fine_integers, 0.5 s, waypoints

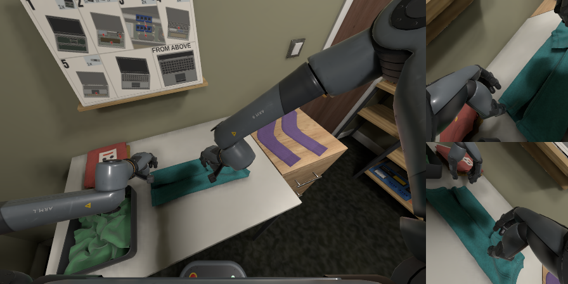R 463 9 105, 2 1 -100, 79 61 2, 37, tips 17 20 124, 26 74 125, 6 74 124, -15 73 121. L 460 248 84, 7 0 -100, -100 1 -7, 37, tips 17 -20 124, 26 -73 125, 6 -74 124, -15 -74 121. Base. Head 0 49. Camera 128 0 640, 66 0 -75, 0 -100 0
46257,883,10477,13857,28073,194,3728,1663,1985,12381,2597,7367,12469,560,7360,12415,-1495,7333,12077,46026,24795,8417,-21726,21993,-774,3652,1698,-2048,12354,2593,-7341,12495,560,-7359,12448,-1499,-7390,12112,0,0,0,1,8494

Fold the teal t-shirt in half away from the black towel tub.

41603,10792,10291,6317,30647,470,3730,1679,2023,12305,2569,7377,12466,560,7368,12411,-1478,7292,12073,47997,25464,8632,-14770,27427,-917,3652,1707,-2051,12355,2575,-7349,12492,560,-7317,12444,-1473,-7349,12108,-1,0,3,8,8495
